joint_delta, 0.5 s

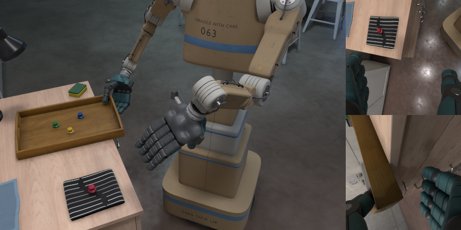R joints -45 35 66 1 48 -138, 120 -565 -7, 91 0 -42, -41 18 -89, 78, tips 0 -54 180, 43 50 184, 14 50 184, -14 50 184, -43 50 184. L joints 52 -1 74 31 -109 -8, 615 -17 285, 3 -43 -90, -80 53 -28, 156, tips 0 97 180, 43 -93 183, 14 -93 183, -14 -93 183, -43 -93 183. Torso joints 470. Camera 1359 293 1035, -74 -30 -61, -37 93 0

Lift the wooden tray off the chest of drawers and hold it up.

R524488450518555438479t500511499i500499500m500499500r500499500l500499500 L500501500501500500500
